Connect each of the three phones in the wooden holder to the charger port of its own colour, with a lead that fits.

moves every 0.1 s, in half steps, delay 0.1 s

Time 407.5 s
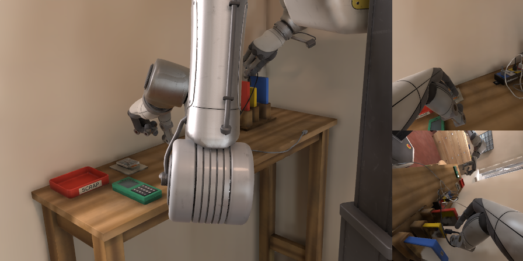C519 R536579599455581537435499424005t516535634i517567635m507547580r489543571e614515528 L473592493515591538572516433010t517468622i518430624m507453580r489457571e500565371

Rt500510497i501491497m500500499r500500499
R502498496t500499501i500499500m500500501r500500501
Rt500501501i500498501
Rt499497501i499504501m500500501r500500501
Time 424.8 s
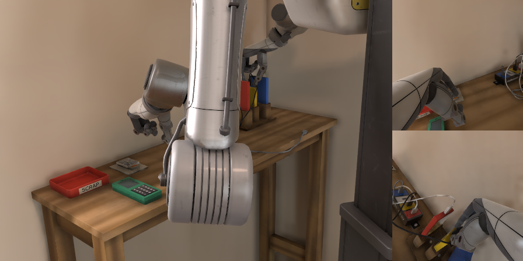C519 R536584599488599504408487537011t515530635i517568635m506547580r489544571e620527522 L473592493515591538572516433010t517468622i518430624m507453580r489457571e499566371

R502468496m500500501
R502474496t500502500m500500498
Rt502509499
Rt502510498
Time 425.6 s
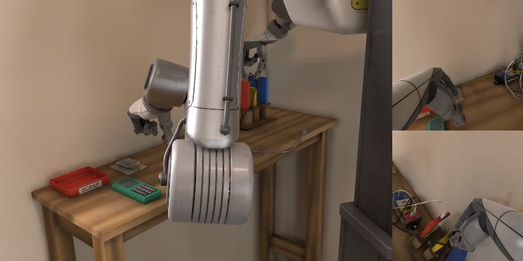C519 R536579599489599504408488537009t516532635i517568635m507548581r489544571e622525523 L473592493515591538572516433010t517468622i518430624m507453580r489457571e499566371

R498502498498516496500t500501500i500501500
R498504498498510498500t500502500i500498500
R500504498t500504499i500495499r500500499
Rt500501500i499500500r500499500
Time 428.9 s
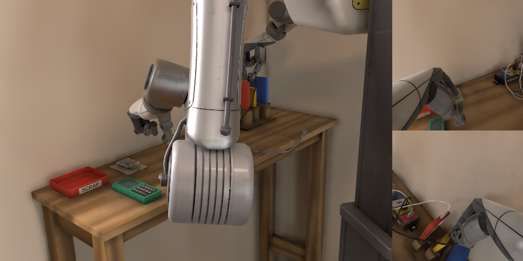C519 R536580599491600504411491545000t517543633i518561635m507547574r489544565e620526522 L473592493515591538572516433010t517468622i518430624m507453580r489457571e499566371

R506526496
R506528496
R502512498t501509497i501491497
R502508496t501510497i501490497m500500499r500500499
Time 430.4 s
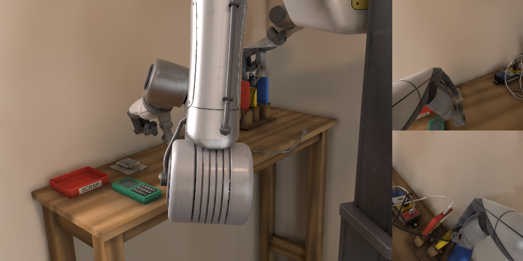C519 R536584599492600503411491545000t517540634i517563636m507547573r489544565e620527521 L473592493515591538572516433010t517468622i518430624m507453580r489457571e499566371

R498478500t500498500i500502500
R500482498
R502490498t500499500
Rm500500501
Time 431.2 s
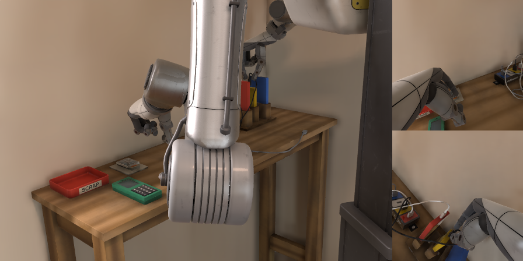C519 R536580600492600504411491545002t516537634i517565636m507547576r489543568e621526522 L473592493515591538572516433010t517468622i518430624m507453580r489457571e499566371

Rt500499500i500498499m500500501
Rt500501500i500499500
Rt501507498i501493498m500500499r500500499
Rt501509498i501491498m500500497r500500497
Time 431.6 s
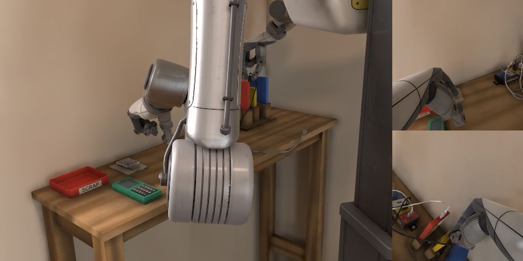C519 R536580600492600504411491545000t517539634i517561635m507547580r489543571e621526522 L473592493515591538572516433010t517468622i518430624m507453580r489457571e499565371

Rt500507498i501493498m500500496
Rt500506498r500500497
Rt500506499m500500497r500501498
Rt500505499
Rt500505499r500501499
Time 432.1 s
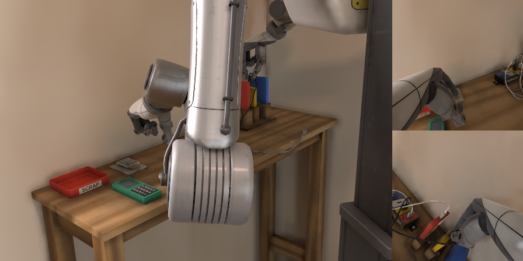C519 R536580600492600504411491545000t517541634i518559635m507547575r489544567e621526522 L473592493515591538572516433010t517468622i518430624m507453580r489457571e499565371

Rt500505498
Rt500505498m500500499r500500499
Rt500505498m500500498r500500498
Rt500505498m500500497
Rt500505499
R502502498t500505499m500500499
R502506498t500506499m500500501
R500508496t500506498
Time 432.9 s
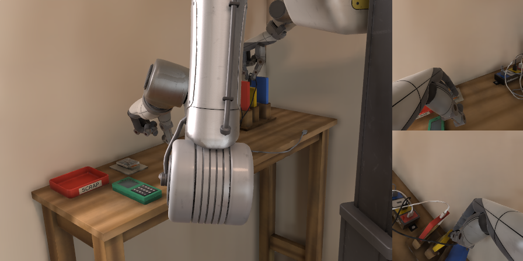C519 R536580600492600504411491545000t517541634i518559635m507547572r489545565e621526522 L473592493515591538572516433010t517468622i518430624m507453580r489457571e499566371

Rt500506498
Rt500505498
R502506498t500505499r500500501
Rt500505499m500500501r500500502
Rt500505499m500500502
Rt500506498r500500502
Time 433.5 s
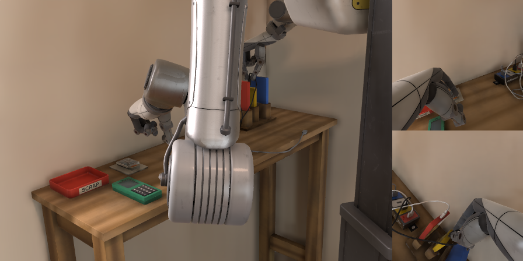C519 R536580600492600504411491545000t517541634i517559635m507547574r489545566e620526522 L473592493515591538572516433010t517468622i518430624m507453580r489457571e499566371

Rt500506498m500500502
Rt500505498
Rt500505499
R502504498t500505499
R502498498
R502496496t500503499i501496499
Rt500500499i500499500
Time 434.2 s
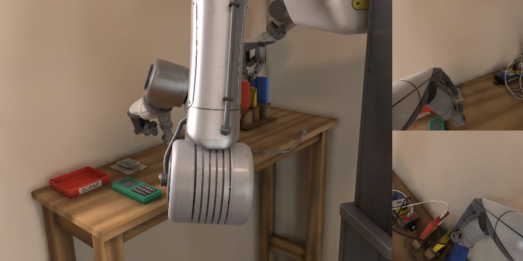C519 R536580600492600504411491545000t517541634i517559635m507547576r489545567e620526522 L473592493515591538572516433010t517468622i518430624m507453580r489457571e499566371

Rt500499500i500501500
Rt500499500
Rt500499500i500501500
Rt500499500i500501500
Rt500497500i500503500
R500496498
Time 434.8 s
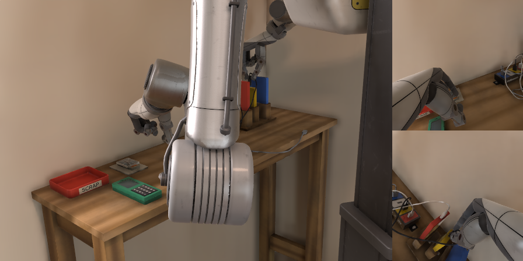C519 R536580599492600504411491545000t517539634i517561636m507548576r489545567e621526522 L473592493515591538572516433010t517468622i518430624m507453580r489457571e499566371

Rt500499500i499502500
Ri499502500m500500502r500499502
R502498498t500502500i500498500m500500504r500499504
Rt501504500i501496500
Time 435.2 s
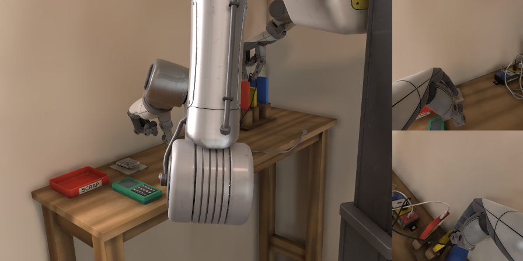C519 R536580599492600504411491545002t516537634i517564635m507547577r489544568e621526522 L473592493515591538572516433010t517468622i518430624m507453580r489457571e499566371

hold
Rt500503500i500495500
Rt500499500i500499500
Rt500506498i501493497m500500499r500500499
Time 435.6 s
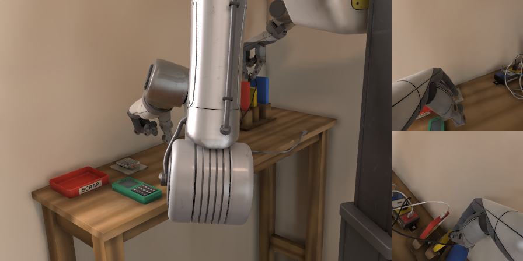C519 R536580599492600504411491545000t517540634i517560636m507547580r489544571e621526522 L473592493515591538572516433010t517468622i518430624m507453580r489457571e499565371

Rt500506498m500500498r500500498
Rt501509498i501493498
Rt501509498i501492498m500499498r500500498
Rt501509497i502490497m500500498r500500498
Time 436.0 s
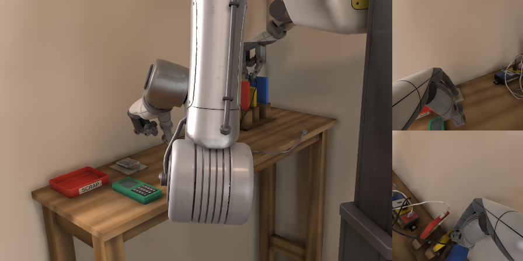C519 R536580599492600504411491545000t517541634i518559635m507548578r489544569e621526522 L473592493515591538572516433010t517468622i518430624m507453580r489457571e500566371

Rt501510497i502489496m500500498r500501498
Rt501512496i502488495m500500498r500501498
Rt501513496i502487495m500500498
Rt501514495i502486494r500500499
Rt501515495i502485494r500500499
Rt502516494i503484493m500500499
Rt501517494i503483493r500500499
Rt502518493i504482492m500500499
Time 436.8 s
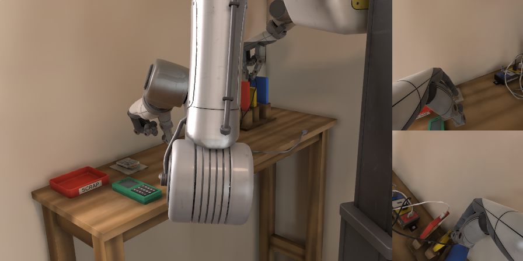C519 R536580599492600504411491545000t517542634i518558635m507547574r489545566e621526522 L473592493515591538572516433010t517468622i518430624m507453580r489457571e499566371

Rt502519493i504481492m500500499r500500499
Rt502520492i501480491m500500499
Rt502518492m500500499
Rt502518492i504482491m500500499r500501499
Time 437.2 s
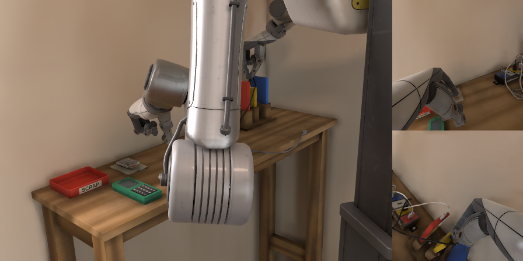C519 R535579599492600504411491545000t518546633i518554634m507547573r489545565e621526522 L473592493515591538572516433010t517468622i518430624m507453580r489457571e500565371

Rt501517493i503483492
R504502500502500498500t500508496i501493496m500500502r500500502
R504502500504500496500t499496500i499506500m500500506r500499505
R502498498508500494500t498489501i498513501m500500507r500498507
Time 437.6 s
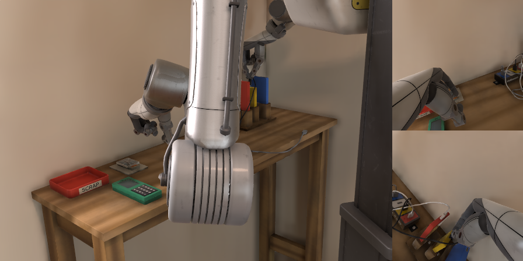C519 R536579599493600504411491545000t518545633i519554634m507547574r489545565e621526522 L473592493515591538572516433010t517468622i518430624m507453580r489457571e499566371

R502496498512500494500t498489502i498512502m500500502
R502492496514502494500t498489502i499509502m500500502
R500492494512502494500t499496501
R500494494508500496500t500499500
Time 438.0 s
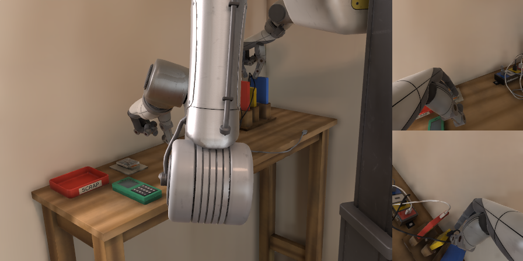C519 R536578599497599513411491545007t516534634i517567635m507547579r489543571e622528521 L473592493515591538572516433010t517468622i518430624m507453580r489457571e499566371

hold
hold
hold
R500502500500484500500
R498506500498470500500t500501500i500499500
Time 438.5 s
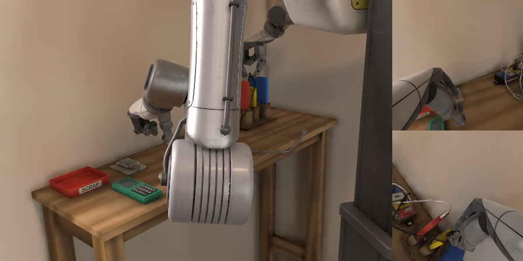C519 R536578599498599515411491544007t516534634i517567636m507547580r489543571e623528521 L473592493515591538572516433010t517468622i518430624m507453580r489457571e499566371

R500506500498466502500t500504499i500495499r500500499
R500502498500468502500t500501500i500499500r500501500
R500500498500480500500r500501500
Rr500500501
